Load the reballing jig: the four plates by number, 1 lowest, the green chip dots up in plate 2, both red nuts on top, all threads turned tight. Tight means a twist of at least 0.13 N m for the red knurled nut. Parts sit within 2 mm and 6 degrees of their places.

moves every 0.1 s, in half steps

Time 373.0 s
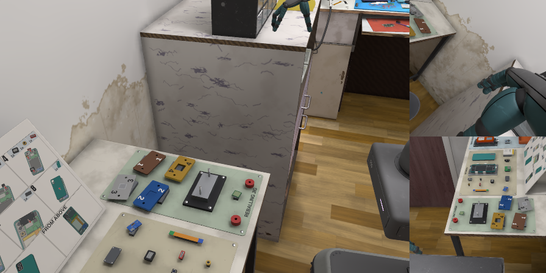C537 R560593493500600500402500520081t513490603i518589604m503590605e628556425

hold
B505501500
B516503500
B532506500
R491502501 B546509500
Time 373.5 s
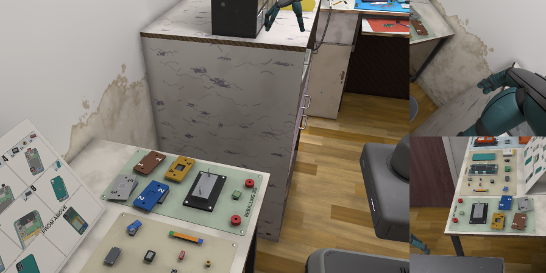C537 R552592493500600500402500520081t513490603i518589604m503590605e621556426

B555511500
B558512500
B555511500
B547509500
B534507500
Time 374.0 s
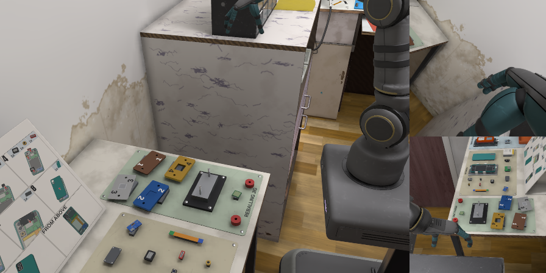C537 R523593493500600500402500520081t513490603i518589604m503590605e594556426

B518504500
hold
hold
hold
hold
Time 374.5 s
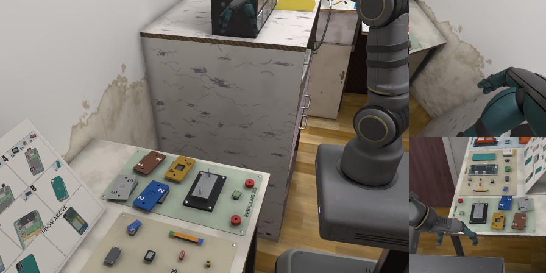C537 R521593493500600500402500520081t513490603i518589604m503590605e589556426

R481512488500504500500t500501500i500499500m500499500
R465526472500506500500t500505501i500495501m500495500
R442542453500508500500t500504501i500494501
R429552442500510500500t500506501i500495501m500495500
R419560434500510500500t500504501i500498500m500499500
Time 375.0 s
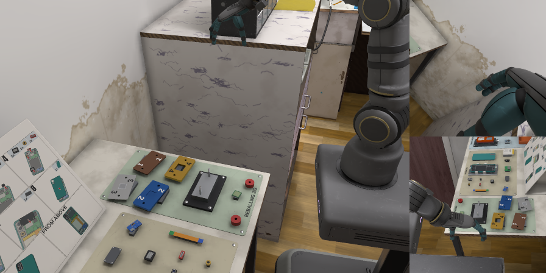C537 R511600485500600500403500525075t513495605i518583606m503584605e589556423

R415564432500510500500t500509501i500496501m500499500
R413566428500510500500t500501500i500499500
R413566428500510500500t500506501i500496501m500497500
R413566428500510500500t500497499i500501499m500498500
R413564428500508500500
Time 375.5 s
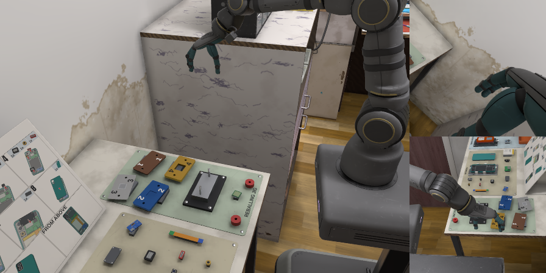C537 R493614470501600500405501532069t513500605i518580606m503582605e585557422

R413564431500508500500
R413564431501510502500
R413564431501510502500
R413566428501510502500
R413566428500510500500
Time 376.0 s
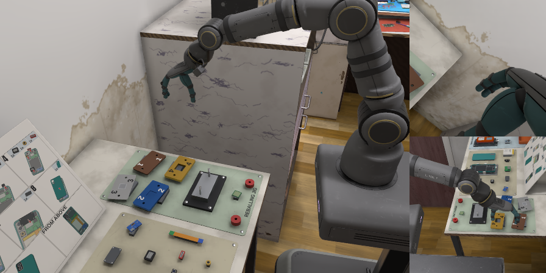C537 R475628455501600500408500539072t513497604i518581605m503582605e573561422

R414566430500510500500
R414564430498510501500
R415566432499510503500
R419572434501510502500
R426580437501508502500
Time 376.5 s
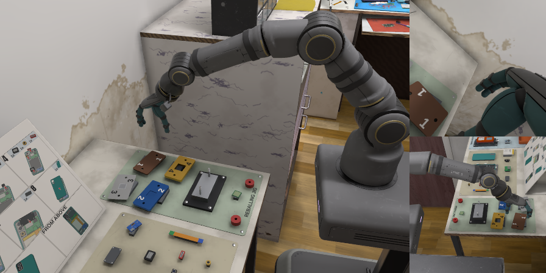C537 R458640442500600500411501545072t513497604i518582605m503582605e556571416

R441586451500508500500
R460588468500508500500
R479574484500508500500
R491556493501506502500
R499530498
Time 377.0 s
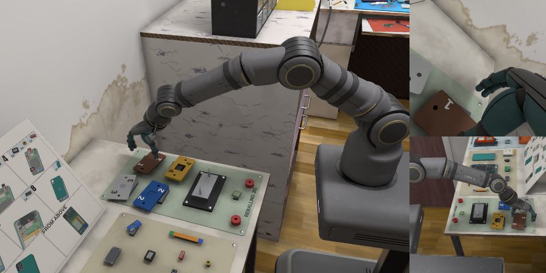C537 R450658434501600500413500550072t513497604i518582605m503582605e546582411

R501514502
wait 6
R501498502
hold
hold
R503508498t500495500i500505500m500504500
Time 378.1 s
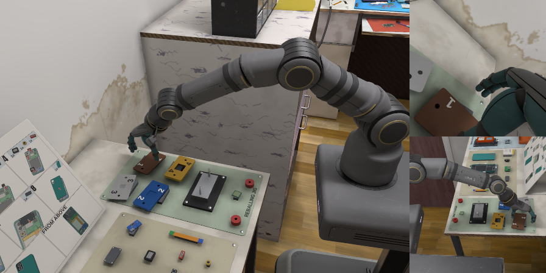C537 R450659435500600500414500550073t513497604i518582605m503582605e545582411

R506518494t500494499i500507499m500506500
R506526494498502501500t500495499
R504526495i500502500
R502520499
R500516500500500500500
